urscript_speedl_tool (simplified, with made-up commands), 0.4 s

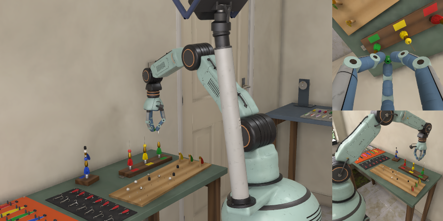R -68 498 1872, 0 100 -2, -99 0 11, 11, tips 0 -13 146, 12 7 146, -12 7 146. Base. Camera 679, -1 22 98, 100 2 0

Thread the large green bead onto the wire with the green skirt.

speedl(in_tool([-0.108, -0.030, 0.000, 0.00, 0.00, 0.00]), a=5)
rq_move(255)
set_thumb([0.000, 0.000, 0.000])
set_index([0.000, 0.000, 0.000])
set_middle([0.000, 0.000, 0.000])
set_base([0.000, 0.000, 0.000])
